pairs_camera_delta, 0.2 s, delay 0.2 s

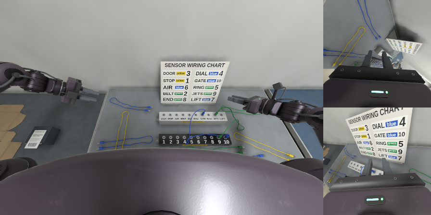R 368 -48 559, -55 -32 77, 83 -22 51, 28. L -348 -58 563, 66 19 73, 51 -82 -25, 28. Base. Head 0 60. Camera 708, 0 -50 -87

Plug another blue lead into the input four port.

R: position x=+1 y=-1 z=+2 rotation rx=-0.1 ry=+0.0 rz=+0.0 | L: position x=+87 y=+7 z=+49 rotation rx=-16.2 ry=-1.4 rz=-9.6 | base forward=+0 left=+0 turn_left=+0.0 | head pan=-0.1 tilt=+0.0
